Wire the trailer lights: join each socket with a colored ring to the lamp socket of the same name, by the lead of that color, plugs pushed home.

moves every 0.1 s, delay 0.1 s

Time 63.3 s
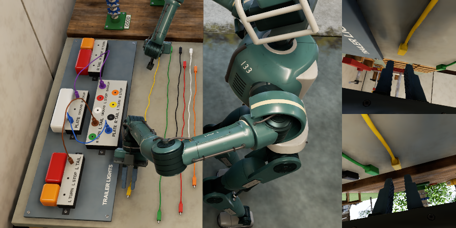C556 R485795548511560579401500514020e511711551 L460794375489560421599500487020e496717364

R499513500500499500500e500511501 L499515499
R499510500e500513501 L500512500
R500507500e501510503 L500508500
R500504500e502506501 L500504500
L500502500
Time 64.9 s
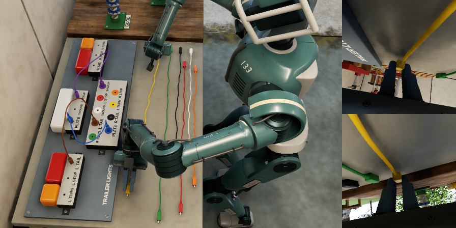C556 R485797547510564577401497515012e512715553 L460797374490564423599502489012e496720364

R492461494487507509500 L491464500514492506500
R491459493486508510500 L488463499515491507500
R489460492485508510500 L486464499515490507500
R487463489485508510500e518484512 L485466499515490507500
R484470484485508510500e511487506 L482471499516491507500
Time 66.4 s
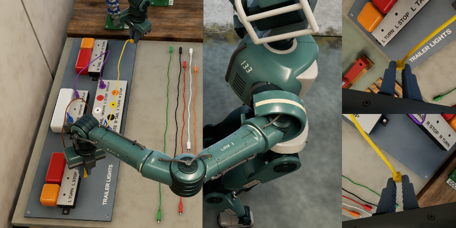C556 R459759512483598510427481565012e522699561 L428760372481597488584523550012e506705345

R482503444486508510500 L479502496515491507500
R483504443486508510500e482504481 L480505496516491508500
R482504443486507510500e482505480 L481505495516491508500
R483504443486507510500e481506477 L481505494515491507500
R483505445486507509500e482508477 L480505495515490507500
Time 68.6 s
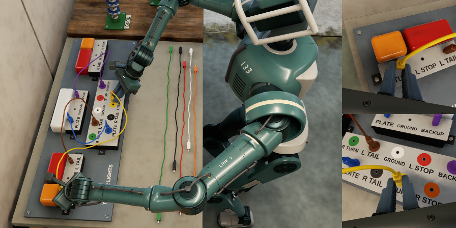C556 R442786460447580472453500588012e504720540 L408783368449580533554500584012e510728341

R498511501 L501511500
R499513500500500500500 L500512500
R499514500501501499500 L500515501e497503505
R498517500 L500518501500500498500
R498519500501500498500 L500520501499500497500
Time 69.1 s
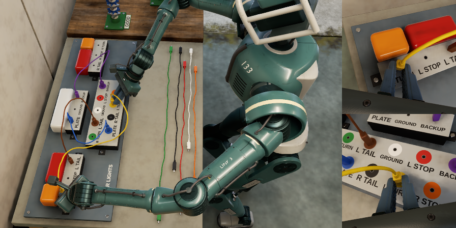C556 R442790461446579472454500589012e504723540 L408787368447578533554501584012e510730341

R498516500
L500517501
L500515501499501497500
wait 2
R499512500 L500512501
R499509500501500498500 L500509501499501498500
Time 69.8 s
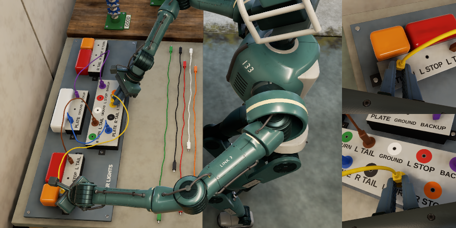C556 R442791460445579472454500589012e504723540 L408788368447578533554501584012e509731342

R499505500 L500505501500501499500
R500502500500500499510 L500502501500500499510
R500501500
hold
hold
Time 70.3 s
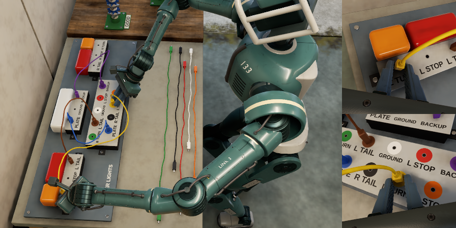C556 R442792460446579472454500589022e504724540 L408789368448579533554500584022e510730342

R500499500 L501498499
R503495502 L503495498
R508489504 L507489495
R514480508502499499500 L514481494499501499500
R518474511504498498508e506477513 L519475493496503498508
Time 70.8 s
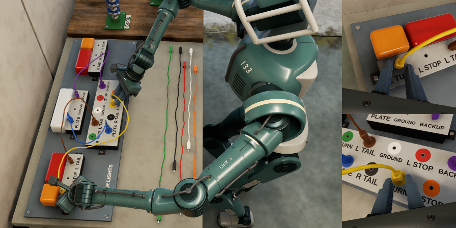C556 R443789461446579472454500589022e505722542 L409786367448579533554500584022e511729340

R519471514508495495500 L522473497492505496500
R518471516511493492500 L522474501488506494500
R517471517513492491500 L522475504486508492500
R517472518515492490500 L523476506485509491500
R518475520515492490500 L525479507484509491500
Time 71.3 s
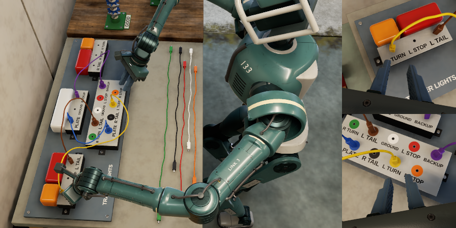C556 R452774469456588480445492583026e508709546 L420773366457587524562509578030e516720333

R520480523515491490500 L527483509484509492500e500481501
R522487529515491490500 L530488512484508492500e500482501
R524492533515492490500 L534492514485508491500
R525496537515492490500e511488510 L536495516485509491500
R526497538515491490500e512489511 L536497516484509491500
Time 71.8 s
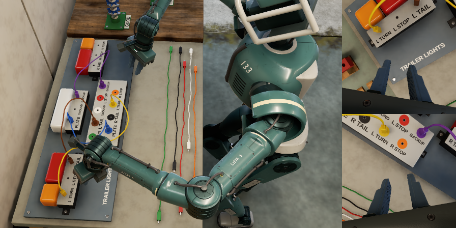C556 R463765482474597500431482570030e512699549 L435765371473596503575519564030e516711334

R526497539515491490500e512491511 L537497517484509491500
R527497538515492490500 L537496517484509491500
R526497538515492491500 L536495516485509492500
R526497538516492491500 L536496516485508492500
R526501538516492490500 L537499516484508491500e488491515
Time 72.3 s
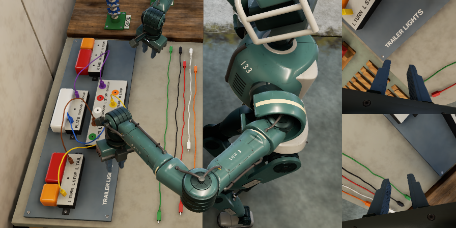C556 R476763503489597523418478552030e518695555 L454763380486597478587523544030e514706337

R526505537515491490500 L537504516484509491500e486492518
R526513536515491490500 L537511516484509491500e485494520
R526519535515492490500 L538518516485508491500e483493525
R526524534515492490500 L538522516485508491500e481489532
R526525533515492490500 L538523515485509492500e480491537
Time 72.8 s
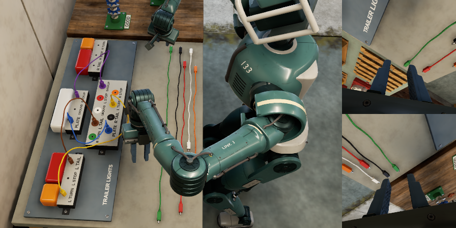C556 R490767522499588548407482533030e523696560 L474767388495588453595519524030e506702346

R527526533515492490500 L538523515484509492500e479501539
R526525533515492491500 L537523515484508491500e479505545
R524526531515492491500e497511500 L535524515485508491500e480508550
R522527528514492491500 L531525514486508492500e483516548
R516529520512493492500 L523529510488507494500e487523539
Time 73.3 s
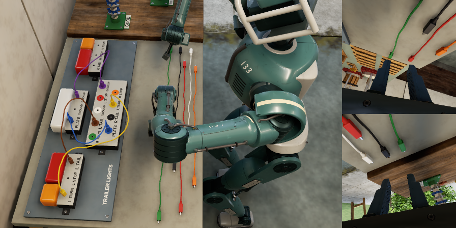C556 R503780539504572569401492515030e523702562 L493779396498572431600508505030e496702368

R510531512509495494500 L514531506491505495500
R503526505506497496500 L506526503494503497500
R500517501503498498500 L502518501497502498500
R500509499 L500509500499501499500
L500503500
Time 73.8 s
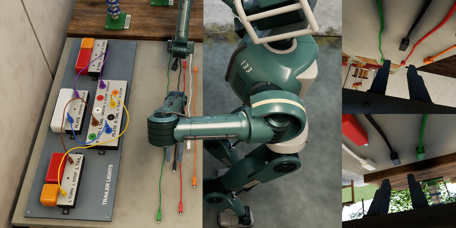C556 R508793545504560580400500505030e516710557 L500792399497561421600500496030e491713383

R500500500500500500500 L500500500500500500500
L500500500
R500500500500500500490 L500501500500500500490
R499505501 L500505500
R499511501500499500500 L500510499
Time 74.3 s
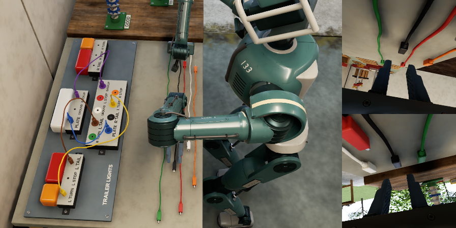C556 R508794545504560580400500505024e516710557 L500793399497560420600500496023e491714383

R498514501500498500500 L500513499
R499515501 L500514499500501500500
R499513501 L500512500
R500509500 L500508500
R500504500 L500504500
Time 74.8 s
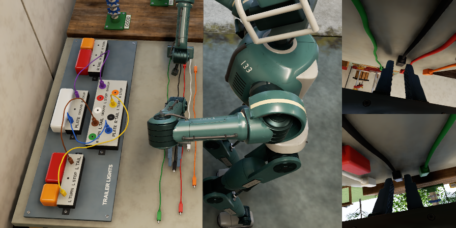C556 R507801546503560580400500503020e515714556 L500799398496560420600500495020e491718385

hold
hold
R500500500500500500480 L500500500500500500480
hold
hold
hold
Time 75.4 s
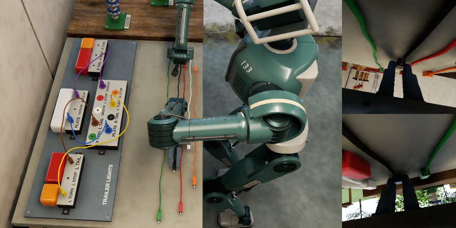C556 R507801546502560580400500503012e514715555 L500800398496560420600500495013e491719385

hold
hold
R500494500498501501500 L500494500501498501500
R499487500496502502500 L499486501503496503500
R495477499493504504500 L495475502507494506500
R490469498490506506500e527484524 L491468502510492508500
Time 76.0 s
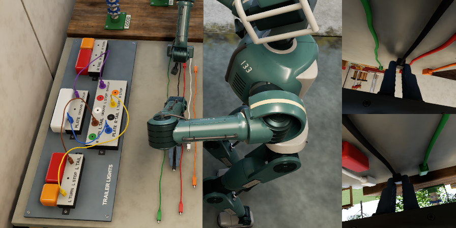C556 R507799546503562578400498505012e516713557 L500797399497562422600502497012e491717383

R484464498488507508500e533485527 L485463503512490510500e507465473
R481462500487508509500 L482462504512488510500
R478462499487508509500 L480462506513488511500
R475464498487508509500 L480465506513488511500
R471468496486508509500 L480470509513489511500
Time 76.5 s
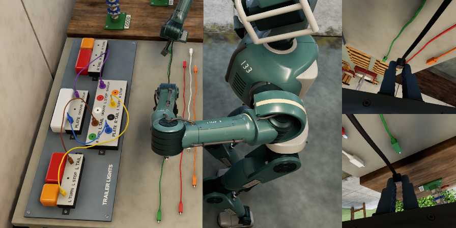C556 R499781545503578563403488519012e531705569 L492779400498576436597517517012e495701369

R466474494486508509500 L480476512512489510500
R460479492486508509500 L480482515512489511500
R456483491486508509500e494492495 L480486517513488511500
R455484491486508509500 L481489518513489511500
R455484490487508510500 L480488518513489511500
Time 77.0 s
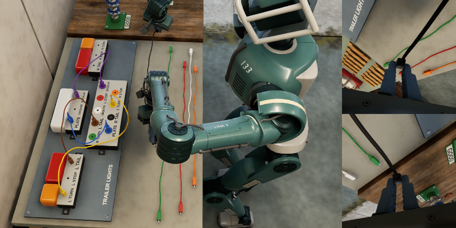C556 R480768541498591541409481538012e534701570 L482767407493588454586529542012e500695362

R455485490487508509500 L480488518513489511500
R455485490486508509500 L480488518513488511500e503495497
R456486489486508510500 L481488518513489511500e503495498
R458489487486508510500 L481489520513489511500e502496499
R461494484486508509500 L483492522513489511500
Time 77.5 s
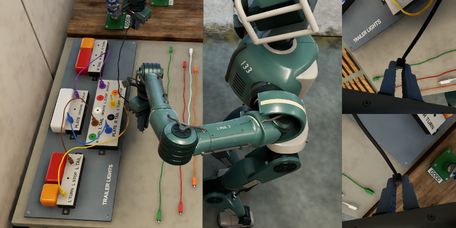C556 R457761536487597519420478556012e528700566 L472760416482595473569532565012e501693360

R463499481486508509500 L486496524513489511500
R466503479486508509500e488505491 L488499526513489511500
R467504478486508510500e488505491 L489501527513489511500
R467504477486508510500 L490502527513489511500
R466504477486508509500 L489502527513489511500
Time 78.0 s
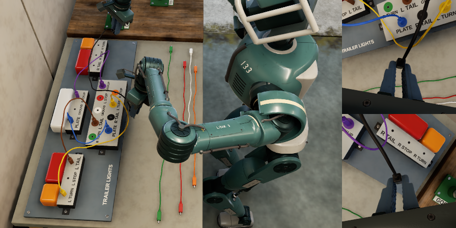C556 R438760526473596497432483572012e521702560 L464758429468594490548525584012e500693363

R467504478486508509500 L483504526513488511500
R468505479487508509500 L477507523513488511500
R472512483488508508500 L469512519513489511500
R478519486490506507500 L464517516512490511500e493517510
R486528492492505506500 L466524512510492509500e493520510
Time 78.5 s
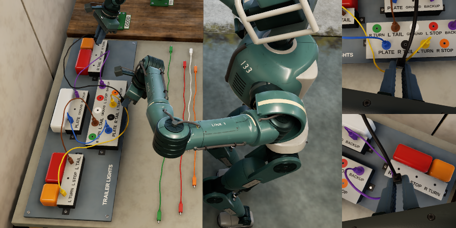C556 R421764514457588480446492584012e514708555 L454761442451587502525511596012e496698368

R491534496493504505500 L473530509508494507500e494521509
R494537499494504504500 L482536505505496505500
R496536499495503503500e500516499 L489537503503497503500
R497527499497502502500e499513498 L494529501
R498517499498501502500e498510498 L497519500
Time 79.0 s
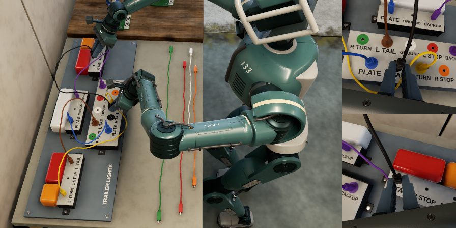C556 R417781512448581473453499588012e513718554 L441777446441580507514501599012e493710373

R499509500e499506499 L499510500
hold
hold
hold
hold
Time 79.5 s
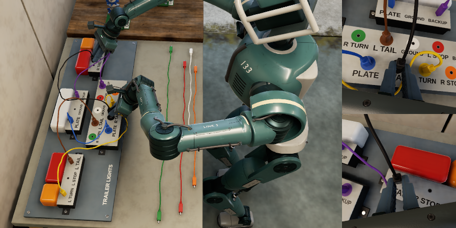C556 R416786511447580472454500589012e513721554 L441782446441580507513501599012e493713374

hold
hold
hold
hold
hold
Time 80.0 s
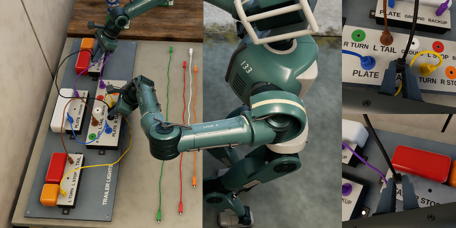C556 R416786511447580472454500589012e513721554 L441782446441580507513501599012e493713374

hold
hold
R500503500 L500504500501500502500
R500507499500500501500 L500508500502500502500
R499510499 L500511500502500502500
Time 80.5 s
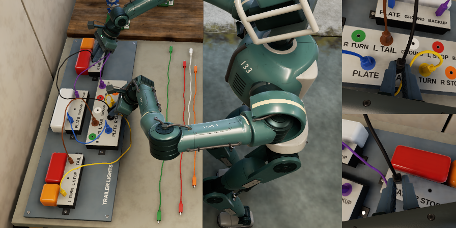C556 R416786511447580472454500589012e513721554 L441783446440580508513500599012e493713374

R499511499 L499511500
R499513500 L500513500
R500516500 L500515500500500499500
R501517501501500498500 L500518500
R500520501 L500520500499500497500
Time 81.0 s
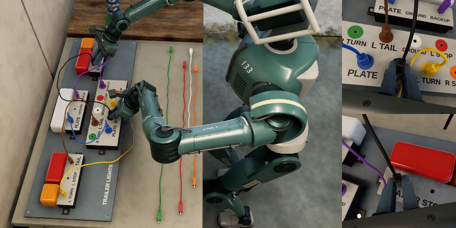C556 R416790511445579472454499589012e513724553 L440787446438578509513499599012e493717374

L500520500
hold
R501515501 L500516500
hold
hold
R501512500 L500512500
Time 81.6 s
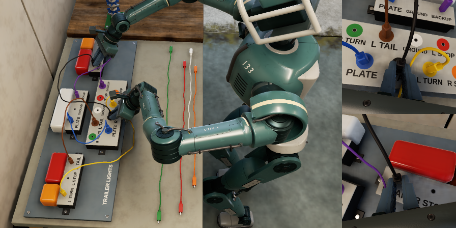C556 R416792511445579472454499589012e512725552 L440788446437577509513499599012e493718374

R500509500501500498500 L500509500500500497500
R500505500 L500505500
R500502500500500499510 L500502500500500498510
R500501500 L500501500
L500500501500501500500e499496503
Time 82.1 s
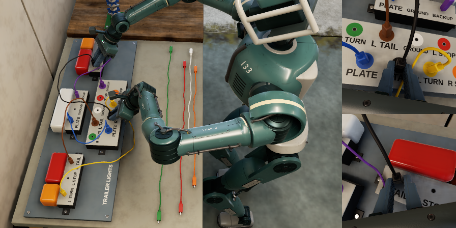C556 R416792511446579472454500589022e513725553 L440789446438578509512499599021e493718374

Re499495499 L500500501
R501499500 L501499501
R503495501 L504495500
R508491503 L509490498
R513481506502499499500 L514480497498501499500
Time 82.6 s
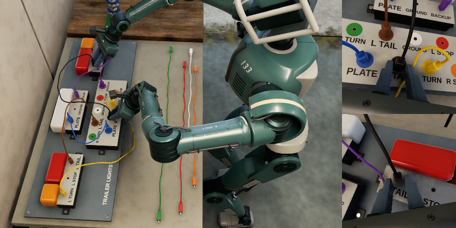C556 R417791511446579472454500589022e513723553 L442787446438578509514499599022e493716374

R519475508503498498508 L519475496496503497508
R523472508506496496500 L520473496493506494500
R525472507510494493500 L519475495490508491500
R524472506513493491500 L518477494488510489500
R524474506514492491500 L517478493487511489500
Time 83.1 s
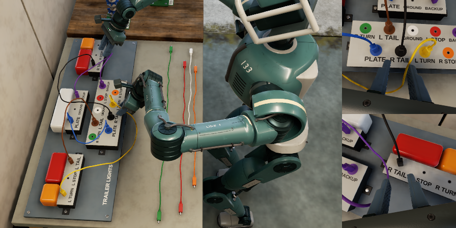C556 R427777515453586478448493585030e519715560 L451775444447584505523508597030e494707370

R526476506514492490500 L517480493487511489500
R528478507514492490500e505478501 L518482493487511489500
R531483509514492490500e506480502 L521486492487511489500
R534489510514492491500e508485504 L523491491487511489500
R537494511514492491500e510489506 L525495491487511489500
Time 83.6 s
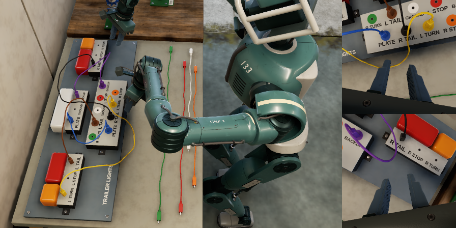C556 R441766520470595496434483573030e521704561 L461766440464593493545523586030e496698371

R539498512514492490500e510491506 L526497490487511489500
R539498513514492490500e510491506 L526497489486511489500
R539498513514492490500 L526497488486511489500
R539497513514492490500 L526496489487511489500
R539498513514492490500 L526496489487511489500e501492507
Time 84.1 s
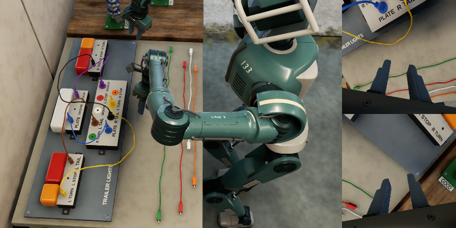C556 R461763526485597517421478558030e527699565 L475764434480595476566531568030e496694374

R539498513514492491500 L526497489487511489500
R539499513514492491500 L525498489487511489500
R539504512513492490500e508495504 L526502489487511489500
R540510512514492490500 L526508489486511489500
R540517511514492490500 L527515490486511489500
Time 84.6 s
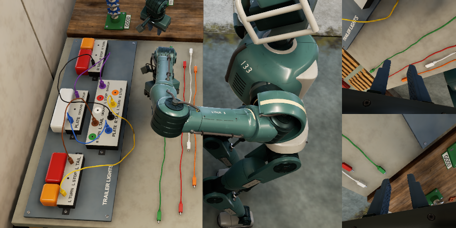C556 R482763533496592539411479540030e532697568 L488763428491590457584530545030e496692379

R540522511514493490500 L527520491487511489500e495510520
R540524511514493490500 L527522491487511488500e498502525
R541524510514492491500 L526522491487511489500e498504527
R541524510514492491500 L526521491487511489500e497512525
R539524510514492491500 L526522491487511489500e496520524
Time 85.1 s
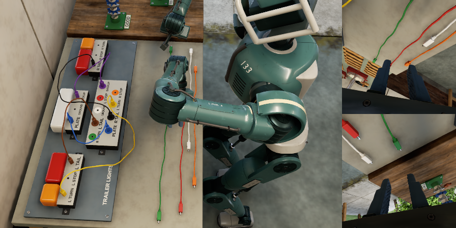C556 R503774539502579561403487521030e532700569 L502774424497578438596520521030e494695390

R536525509513493491500 L525523492487511489500e497522526
R532526509512493491500 L522525493488510490500
R523528506511494493500 L516528495490509491500
R514530503508496494500 L510530496492507493500
R506524501505498496500 L504525498494505495500
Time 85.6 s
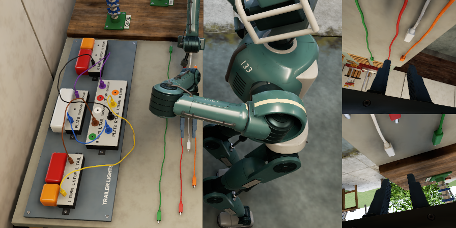C556 R519788543503563577400497507030e523708564 L513787420498564423600504500030e493707403

R501517500503499498500 L501518500497503497500
R500509500 L500510501499501499500
hold
R500500500
hold
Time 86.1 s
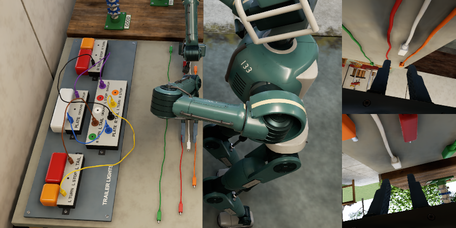C556 R519794543504560580400500505030e518714560 L513793420497560420600500497030e493715408

hold
hold
R499505500500499499490 L500504499500501500490
R499510500500498499500 L500510499
R499513500500498500500 L500514499499501500500
R499513500500498500500 L500514499
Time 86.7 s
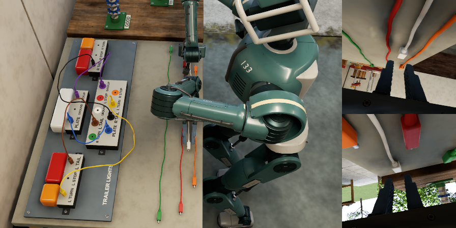C556 R519796543503560580400501504020e517715559 L513796420496561420600500496020e493716408

R500511500 L501511500
R500508500 L500508500
L500504500
hold
hold
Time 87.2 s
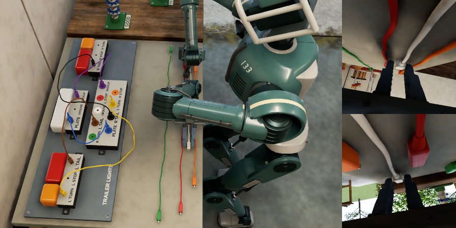C556 R519801543502560580400501502020e516718557 L513800419496560420600500495020e493720409

R500500500500500500480 L500500500500500500480
hold
hold
hold
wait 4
R499494500499501501500 L500496500502499500500
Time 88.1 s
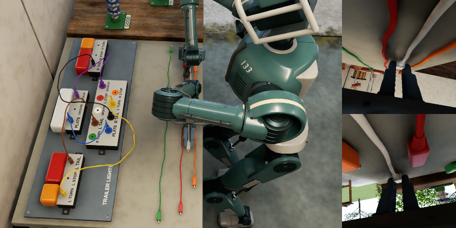C556 R519801543502560580400501502012e516718557 L513800419496560420600500495012e493720409

R498486499496502503500 L500490500503499501500
R493475497492504505500 L498482500506497503500
R486467496489507507500e524470520 L496476500508496504500e497473482
R478460494487508509500 L491472499510495504500e498468477
R472458492486509509500 L489472498511494505500
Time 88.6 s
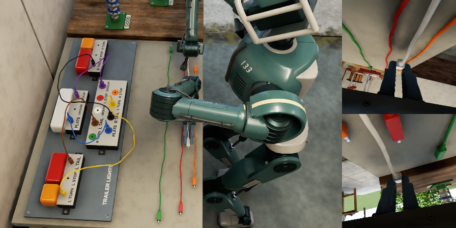C556 R516791542503568573400495508012e523710564 L513794419497566425600504499012e492713404

R470460490485509509500 L487471498511494505500
R468463488485509510500 L486471498511494505500
R468469481486508510500 L485472498511494505500
R468475473486508510500 L485474497512494505500
R468481467485509510500e490489491 L482477495512494505500
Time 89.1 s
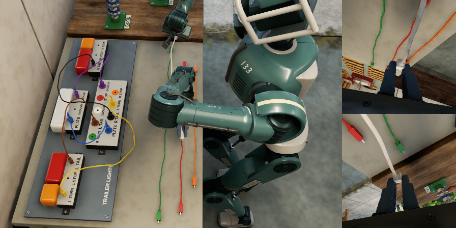C556 R501772536500585552405483527012e535700570 L506779419497580440599512511012e493698388

R467485464485509510500e487490489 L478481495511494505500
R467486463485509509500e485493488 L475485494511494506500
R467486462485509509500e486495489 L473488493511494506500
R467486462485509510500e486495488 L472489492512494506500
R468486462485508510500e487496488 L472489492512494505500
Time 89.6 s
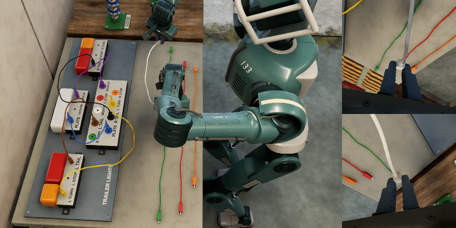C556 R484763518491595529415478548012e528696565 L494769416494590457595518525012e498690370

R470488459485508510500e486497487 L472488493512494505500
R472491455485508510500e483499484 L472488493512494506500
R476495450485509509500e481500482 L472488492511494506500
R478498446485509509500e479502479 L471489492511494506500
R480500444486508509500e478503476 L472490492512494505500
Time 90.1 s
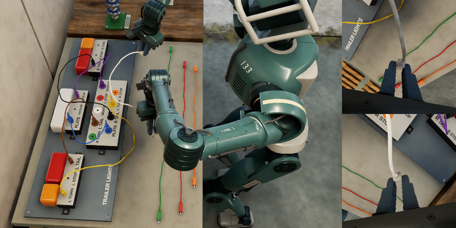C556 R469759495478597506428480566012e519694556 L480763412489597476590520539012e505690354

R480501444486508509500e479504475 L473491491512494505500
R477501448486508509500e480506475 L475495489511494506500
R472502455487507509500e481508474 L477500487511494506500
R462503466489506507500e483511477 L478503485512494506500
R453505477491505506500e485512478 L479504484512494505500
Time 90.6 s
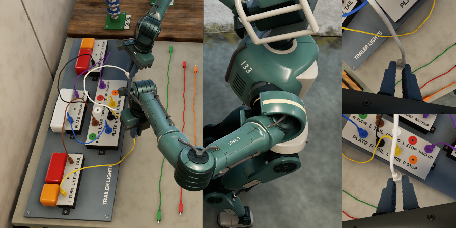C556 R457759467462592487441487580012e508697543 L466759407481598495583519553012e511694343

R446506486493504505500 L479504484512494505500
R444507491494504505500 L479504485512494506500
R443507493494504505500 L479504484511494506500
R443508493494503505500 L480504484511494505500
R446510494495503505500e488519469 L479504484512494505500
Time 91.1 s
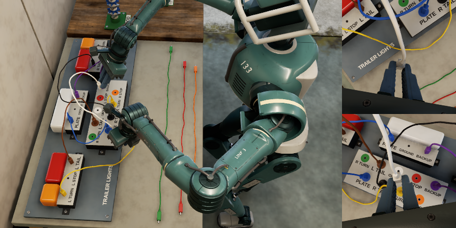C556 R431762458454586478449494586012e501705531 L455761398471595513575514565012e519701333

R451515495495503504500e490520468 L479503484512494506500
R463523496496503504500e493522472 L481503485512494506500e508506493
R474532499498502503500e495525478 L483503488511494506500e510509491
R482538501499501502500e498525482 L486502490511494506500e509511492
R486537501499501501500 L490501493510495505500
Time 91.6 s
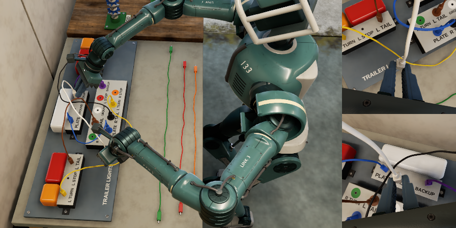C556 R409772454448581473453499588012e496716516 L445763391460587529566506575012e525706327

R491529500499501501500 L494500496508496504500
R495519500 L497500499506497502500
R498509501
R499503500
L500500500
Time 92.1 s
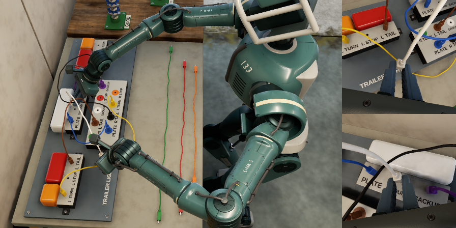C556 R405785454446580472454500589012e496725510 L442763389453580537561499579012e528709325

hold
hold
R500504500
R500507500500500499500
R501510500
R501511500501500499500
